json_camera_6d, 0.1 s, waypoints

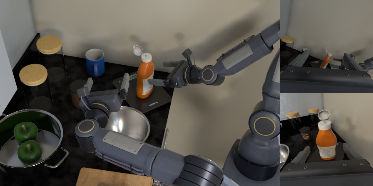R 73 -77 1447, -80 -8 60, 51 -61 61, 105. L -97 -39 1161, 15 -68 71, 95 -11 -30, 110. Camera 1142, 3 -69 -72
{"right": {"position": [0.073, -0.077, 1.447], "rotation": [-0.317, -0.791, -0.524, 0.512, -0.608, 0.607], "gripper": 0.105}, "left": {"position": [-0.097, -0.039, 1.161], "rotation": [-0.283, -0.723, -0.631, 0.947, -0.105, -0.304], "gripper": 0.110}}

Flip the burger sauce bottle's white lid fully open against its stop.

{"right": {"position": [0.116, -0.078, 1.407], "rotation": [-0.316, -0.791, -0.525, 0.512, -0.608, 0.607], "gripper": 0.105}, "left": {"position": [-0.097, -0.040, 1.161], "rotation": [-0.283, -0.723, -0.631, 0.947, -0.106, -0.303], "gripper": 0.110}}
